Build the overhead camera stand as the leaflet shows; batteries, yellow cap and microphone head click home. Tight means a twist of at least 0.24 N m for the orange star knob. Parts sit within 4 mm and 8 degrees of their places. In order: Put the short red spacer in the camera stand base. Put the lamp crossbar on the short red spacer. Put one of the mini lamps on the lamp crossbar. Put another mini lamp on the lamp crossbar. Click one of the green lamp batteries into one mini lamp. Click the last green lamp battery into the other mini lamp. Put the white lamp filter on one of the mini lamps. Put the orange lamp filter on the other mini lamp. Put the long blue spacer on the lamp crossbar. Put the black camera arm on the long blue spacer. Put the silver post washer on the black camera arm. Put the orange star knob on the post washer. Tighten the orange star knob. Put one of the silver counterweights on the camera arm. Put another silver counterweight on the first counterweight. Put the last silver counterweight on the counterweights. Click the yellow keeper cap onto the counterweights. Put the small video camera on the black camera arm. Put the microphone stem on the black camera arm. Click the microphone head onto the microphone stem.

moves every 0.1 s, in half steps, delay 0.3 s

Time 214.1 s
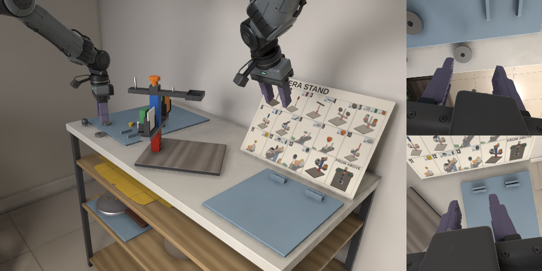C523 R554563455538585537569500428043e536471356 L409612536500600500549500413058e381505467

L494508503500492500500
hold
L500500500500500502500
L500500500
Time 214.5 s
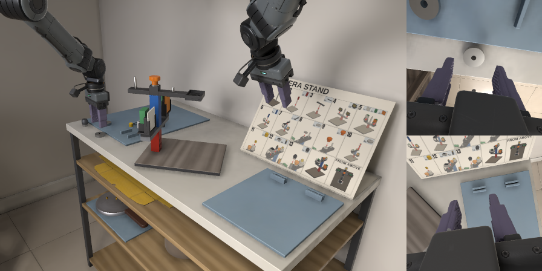C523 R554563455538585537569500428043e536471356 L405618539501600500568499427058e387507470

L500500500500500500500
hold
L500502500
L500516500500496500500
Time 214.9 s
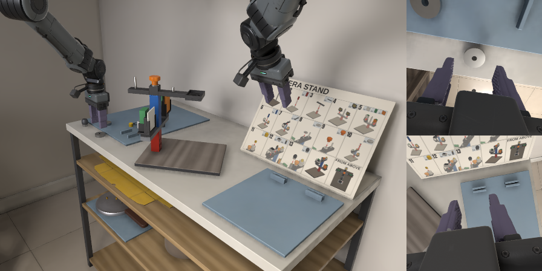C523 R554563455538585537569500428043e536471356 L405619539500600500569500428058e387508470

L500530500500492500500
L502538502
L500540502500496500500
L500532500
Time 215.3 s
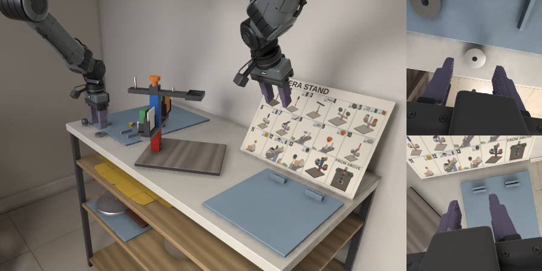C523 R554563455538585537569500428043e536471356 L404619539500600500569500428058e387508471

L500520500
L500510500
hold
hold
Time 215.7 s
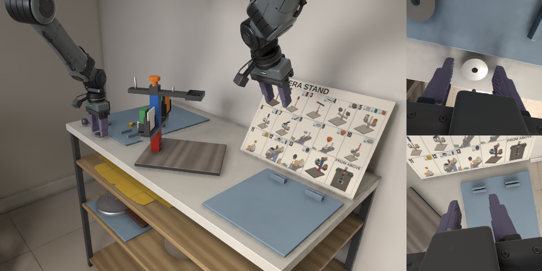C523 R554563455538585537569500428043e536471356 L404628539500600500572500431058e389510476

L500500500500500500460
L500500500500500500460
L500500500500500500460
hold
L500500498500500500460
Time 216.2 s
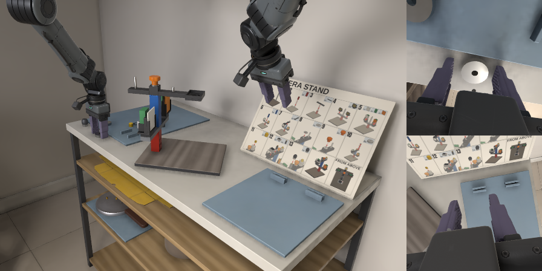C523 R554563455538585537569500428043e536471356 L404629539500600500572500431058e389510477

L500500500500500500465
hold
hold
hold
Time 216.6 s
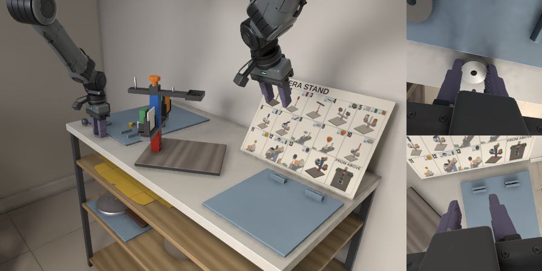C523 R554563455538585537569500428043e536471356 L404629539500600500572500431035e389510477

hold
L500484500
L502468498
L505452493498500502500
L511438491497500506500
L524422481491498509500e478484466
L539408467487498512500e465482474
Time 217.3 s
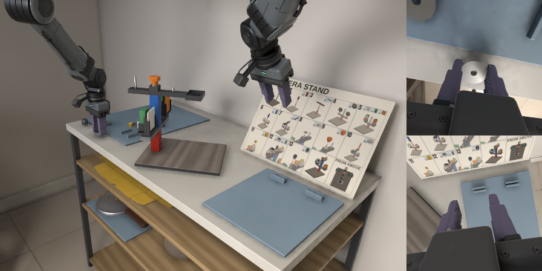C523 R554563455538585537569500428043e536471356 L405626539500600500572500431035e389509474

L546400465491498509500
L548398464494498505500
L548398464
L550396464500498500500
